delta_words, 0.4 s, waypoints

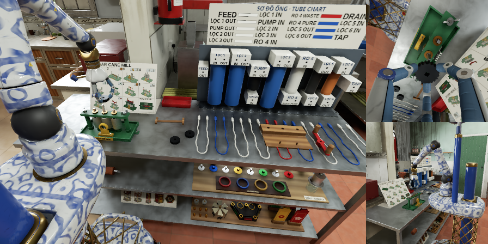R -383 439 795, 2 100 1, 10 -1 99, 43, tips 0 -29 146, 25 15 146, -26 15 146. Base. Camera 649, 0 59 80, 100 0 0

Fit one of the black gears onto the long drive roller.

R left 17 down 15 away 2 tipaway 0 close 14t500513496i484491493m516491494 B500500500
